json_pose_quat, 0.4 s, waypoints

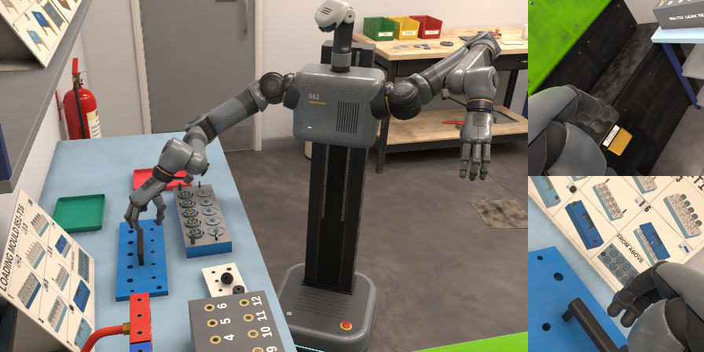R 649 -426 117, 2 -2 -100, 76 -65 2, 45, tips 17 16 123, 26 78 124, 6 78 125, -13 40 66. L 424 404 330, -1 0 -100, -100 -7 1, 96, tips 17 13 122, 29 -106 123, 6 -107 125, -18 -107 121. Base. Camera 1756 254 928, -85 -26 -46, -29 96 1
{"right": {"position": [0.649, -0.426, 0.117], "rotation": [0.010, 0.909, 0.417, 0.004], "gripper": 0.045, "thumb": [0.017, 0.016, 0.123], "index": [0.026, 0.078, 0.124], "middle": [0.006, 0.078, 0.125], "ring": [-0.013, 0.040, 0.066]}, "left": {"position": [0.424, 0.404, 0.330], "rotation": [0.002, 0.732, -0.681, -0.002], "gripper": 0.096, "thumb": [0.017, 0.013, 0.122], "index": [0.029, -0.106, 0.123], "middle": [0.006, -0.107, 0.125], "ring": [-0.018, -0.107, 0.121]}, "base": [0.000, 0.000, 0.000]}

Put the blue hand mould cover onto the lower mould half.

{"right": {"position": [0.655, -0.446, 0.113], "rotation": [0.005, 0.958, 0.286, 0.002], "thumb": [0.017, 0.017, 0.123], "index": [0.026, 0.077, 0.125]}}
